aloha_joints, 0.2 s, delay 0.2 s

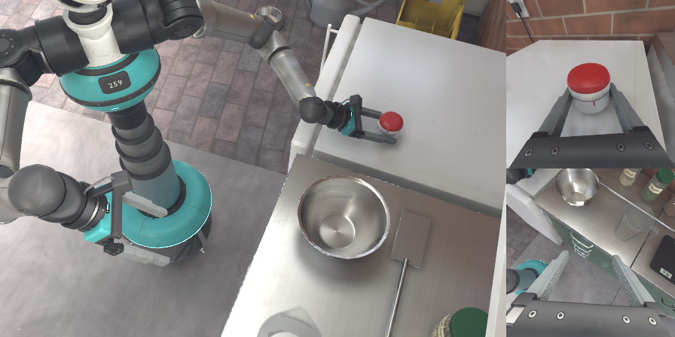R joints 80 20 -38 80 -99 101 -23, 499 -14 1142, 19 55 -81, 96 -26 5, 80. L joints -23 49 15 101 -18 -65 -96, 330 625 878, 39 85 -35, 91 -42 -1, 61. Torso joints 233. Camera 835 19 1869, -47 20 -86, 39 92 0
[-0.395, 0.859, 0.258, 1.770, -0.322, -1.132, -1.677, 0.76, 1.395, 0.356, -0.665, 1.404, -1.723, 1.768, -0.398, 1.00, 0.233]

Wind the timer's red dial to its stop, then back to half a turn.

[-0.393, 0.857, 0.255, 1.767, -0.327, -1.129, -1.674, 0.72, 1.394, 0.356, -0.665, 1.404, -1.723, 1.768, -0.398, 1.00, 0.233]
